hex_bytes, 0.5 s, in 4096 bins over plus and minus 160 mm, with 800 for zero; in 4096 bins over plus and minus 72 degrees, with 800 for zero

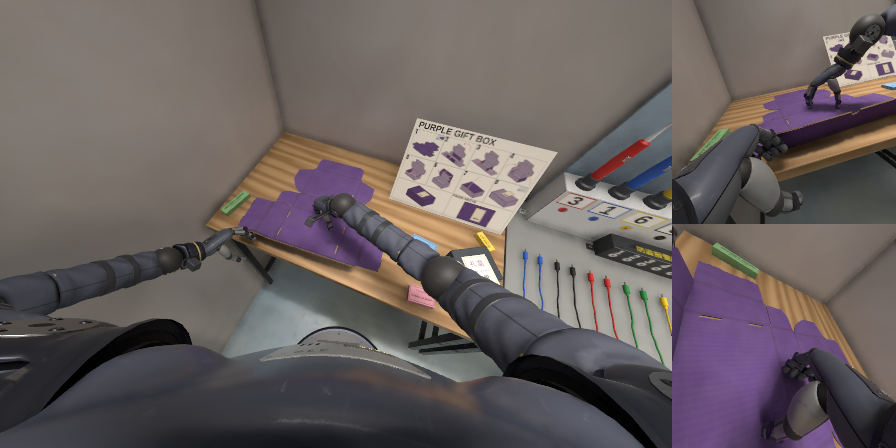R -46 706 451, 0 100 0, -52 0 85, 75, tips 16 1 125, 21 91 125, 4 91 124, -12 93 122, -28 94 107. L -300 690 323, 55 83 4, -32 26 -91, 59, tips 15 -10 124, 21 -84 125, 4 -84 125, -12 -84 122, -28 -86 109. Base. Head 5 59. Camera 723, 0 85 52, 100 0 0

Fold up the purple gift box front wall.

80080080080080080032F7F98067F38008008007FE81A80F8008008008008008009BB4EF88A80080080061C800800800800800800800800800800800800800800800800800800800800
